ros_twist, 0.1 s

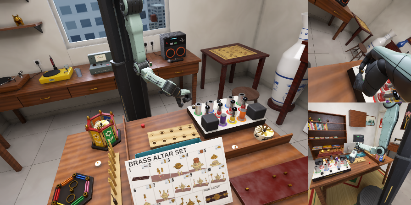R 384 112 115, 11 16 -98, -24 96 13, 4, tips 22 39 128, 24 73 130, 8 51 88, -13 48 80. Base. Camera 1054 -603 818, -68 47 -56, 62 78 -10

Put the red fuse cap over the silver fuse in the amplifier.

twist: {linear: {x: -0.091, y: -0.198, z: -0.040}, angular: {x: -0.08, y: 0.17, z: -0.68}}
gripper: {position: 0.004}
thumb: {thumb_x: 0.000, thumb_y: 0.000, thumb_z: 0.000}
index: {index_x: 0.000, index_y: 0.000, index_z: 0.000}
middle: {middle_x: 0.000, middle_y: 0.000, middle_z: 0.000}
ring: {ring_x: 0.000, ring_y: 0.000, ring_z: 0.000}
cmd_vel: {linear: {x: 0.000, y: 0.000}, angular: {z: 0.00}}
